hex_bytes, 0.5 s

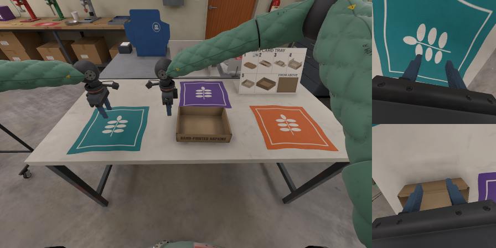R -83 471 566, 0 100 0, -6 0 100, 50. L -392 471 546, 0 100 0, 6 0 -100, 51. Base. Head 0 45. Camera 588, 0 71 70, 100 0 0

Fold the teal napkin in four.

7FF7FF7FB8037F67FF8C28017FD802800800800892800D40806800800
